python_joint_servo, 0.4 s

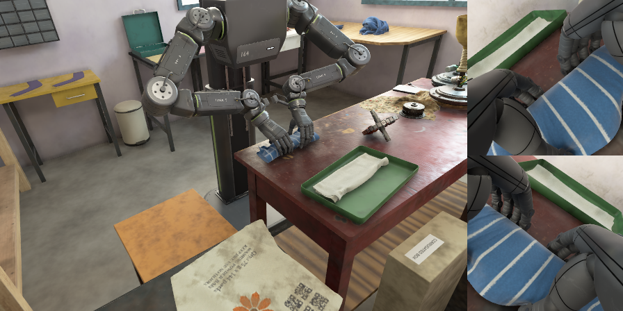R joints 46 52 -97 131 1 -60 93, 355 -82 774, 0 24 -97, 98 21 5, 57, tips 13 2 104, 18 77 105, 4 66 106, -10 64 102, -23 67 92. L joints 51 31 -102 124 2 -76 103, 354 -12 774, 2 -24 -97, -99 14 -5, 62, tips 14 1 104, 18 -78 105, 3 -67 106, -10 -65 103, -23 -66 92. Torso joints 705. Base. Camera 1058 -677 1305, -74 42 -52, 53 84 -7
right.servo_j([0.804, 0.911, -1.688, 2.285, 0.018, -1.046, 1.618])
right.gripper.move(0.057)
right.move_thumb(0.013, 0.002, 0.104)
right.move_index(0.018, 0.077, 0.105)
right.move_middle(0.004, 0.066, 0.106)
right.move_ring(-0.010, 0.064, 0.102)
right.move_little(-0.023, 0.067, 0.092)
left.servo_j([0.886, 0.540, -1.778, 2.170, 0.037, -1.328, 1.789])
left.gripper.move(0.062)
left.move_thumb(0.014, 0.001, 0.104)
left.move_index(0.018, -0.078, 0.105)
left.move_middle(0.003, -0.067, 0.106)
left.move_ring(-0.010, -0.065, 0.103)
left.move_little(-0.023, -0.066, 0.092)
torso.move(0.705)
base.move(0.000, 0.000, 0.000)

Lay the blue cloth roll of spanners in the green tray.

right.servo_j([0.803, 0.910, -1.688, 2.279, 0.020, -1.041, 1.619])
right.gripper.move(0.022)
right.move_thumb(0.014, 0.031, 0.102)
right.move_index(0.017, 0.061, 0.105)
right.move_middle(0.004, 0.061, 0.104)
right.move_ring(-0.010, 0.065, 0.102)
left.servo_j([0.885, 0.540, -1.779, 2.166, 0.038, -1.325, 1.790])
left.gripper.move(0.025)
left.move_thumb(0.014, -0.027, 0.103)
left.move_index(0.018, -0.062, 0.105)
left.move_middle(0.003, -0.061, 0.104)
left.move_ring(-0.011, -0.067, 0.102)
left.move_little(-0.023, -0.067, 0.092)
